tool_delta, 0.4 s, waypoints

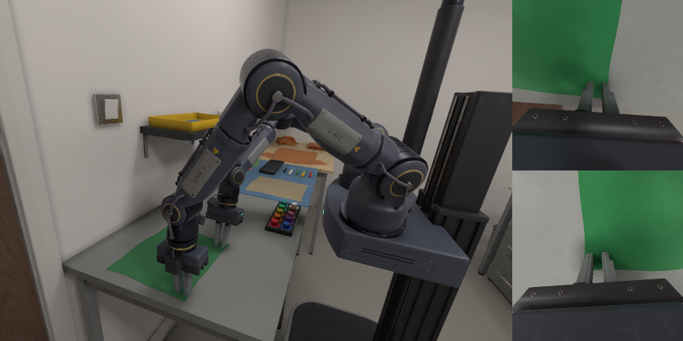R -78 465 660, -8 97 -23, -95 -1 32, 14. L -142 467 468, -1 100 0, 95 1 -32, 14. Base. Camera 480, 3 31 95, 100 -8 0

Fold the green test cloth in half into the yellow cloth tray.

R500458501501500500501 L500544503499500500501 B500500500
